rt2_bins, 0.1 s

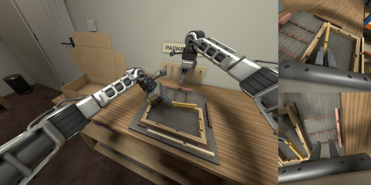R 538 -360 138, 0 0 -100, 82 -57 0, 24. L 427 -239 86, -28 -73 -63, -93 36 0, 9. Base. Camera 125 -18 411, 77 -17 -61, -21 -98 0

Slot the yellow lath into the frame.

0 128 128 128 128 128 128 199 122 126 125 128 128 114 254 128 128 128
